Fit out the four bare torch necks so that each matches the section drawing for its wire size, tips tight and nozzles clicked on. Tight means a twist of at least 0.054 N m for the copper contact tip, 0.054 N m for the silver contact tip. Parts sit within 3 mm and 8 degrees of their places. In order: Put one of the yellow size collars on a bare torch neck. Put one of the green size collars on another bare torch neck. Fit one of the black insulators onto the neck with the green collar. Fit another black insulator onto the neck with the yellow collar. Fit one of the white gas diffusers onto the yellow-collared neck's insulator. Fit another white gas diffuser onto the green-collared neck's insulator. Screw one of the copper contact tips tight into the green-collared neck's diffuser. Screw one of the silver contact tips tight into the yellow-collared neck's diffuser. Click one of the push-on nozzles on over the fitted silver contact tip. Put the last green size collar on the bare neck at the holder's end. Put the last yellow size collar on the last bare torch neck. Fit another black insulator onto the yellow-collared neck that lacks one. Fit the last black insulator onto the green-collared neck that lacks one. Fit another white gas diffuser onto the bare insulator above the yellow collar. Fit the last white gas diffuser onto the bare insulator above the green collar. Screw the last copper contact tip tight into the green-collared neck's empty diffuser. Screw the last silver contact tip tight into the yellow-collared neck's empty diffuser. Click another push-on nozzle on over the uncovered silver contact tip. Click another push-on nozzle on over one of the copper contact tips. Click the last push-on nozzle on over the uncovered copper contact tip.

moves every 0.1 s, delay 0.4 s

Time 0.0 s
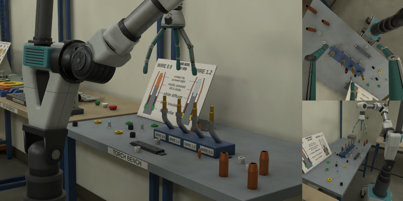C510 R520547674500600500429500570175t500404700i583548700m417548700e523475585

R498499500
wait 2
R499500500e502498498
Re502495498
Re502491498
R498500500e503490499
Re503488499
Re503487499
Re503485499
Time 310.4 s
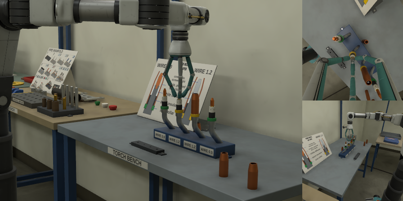C510 R529574709500600500591500458018t500484699i513508699m487508700e500498624

R499498500500467500500t500504500i497498500m505497500e500497500
Rt500504500i497498500
Rt500500501i500500501m502499499
R498499500t500508497i491495496m511495495
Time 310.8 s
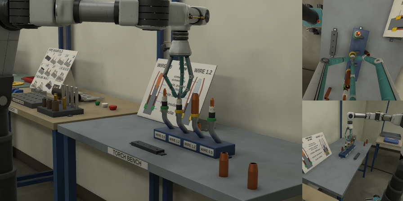C510 R529574709500600500592500538012t500487699i511506699m490506700e500499624

Rt500515493i482489491m520489490
Rt500521490i475486487m527486486
R498498500500504499500t500515494i481489491m521489490
R498498500500523499500t500513496i484490493m518490492
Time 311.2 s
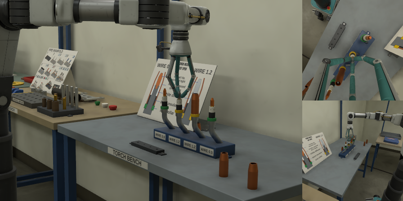C510 R529574709500600500578500563009t500489700i510505700m491505700e500498624

R498498501500546500500t500512496
R498498501500561500500
R498498501500567500500t500514494i482490492m519489491
R498498500500568500500t500516494i480489491m522488490
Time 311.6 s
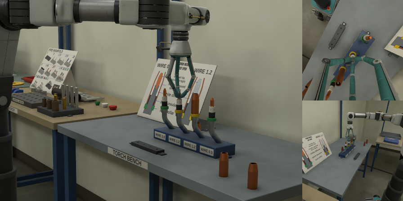C510 R529574709500600500578500562005t500491698i508505699m492504699e500498624

R498498500500569500500t500518493i478487489m524486488
R499498500500569500500t500518492i476486488m525485487e500500500
R499498501500569500500
R499498501500569499500
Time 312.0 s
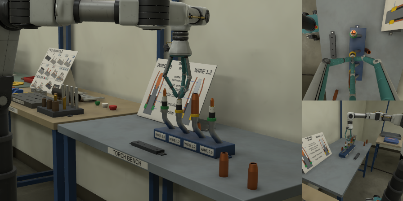C510 R529574709500600500600500503006t500491699i508504699m492504699e500498624

R499498500500569499500
R499498500500569499500
R499498500500569500500e500500500
R499498500500569500500
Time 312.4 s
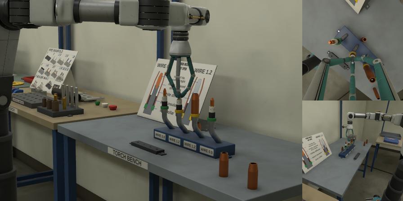C510 R529574709499600500568500427005t500491698i508504699m492504699e500498624

R499498500500569500500
R499498500500569500500
R499498500500569499500e500499499
R499498500500569499500
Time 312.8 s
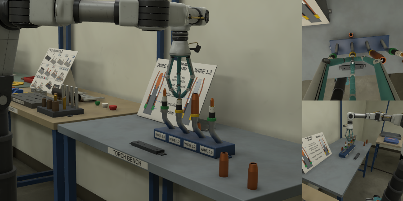C510 R528574709500600500490500401005t500491698i508505699m492504699e500499624

R498498500500567500500
R498498500500560500500
R498498500500550500500
R498498500500540500500
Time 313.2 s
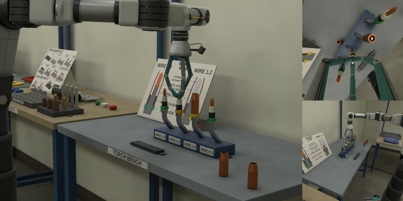C510 R529574709500600500419500442005t500491698i508505699m493505699e500499624

R498498500500533500500t500511496i482492492m516488492
R498498499500527500500i481494492
R498498499500523500500t500512496i480494492m514487493
R498498499500518500500m514486493
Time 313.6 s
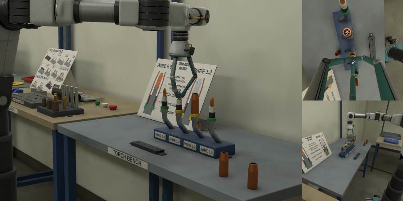C510 R529574709500600500401500513005t500491698i509504699m493505699e500499624

R498498499500513500500t500514495i477493490m516484491
R498498499500508500500t500516494i474492489m519483490
Rt500518493i471491487m521481488
Ri471492487
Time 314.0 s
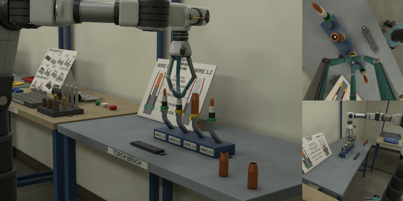C510 R529574709500600500412500548006t500491698i510503699m494506699e500499624

Rm520480488
hold
Rt500514495i478493491m516485492
Rt500505499i492498498m505495498
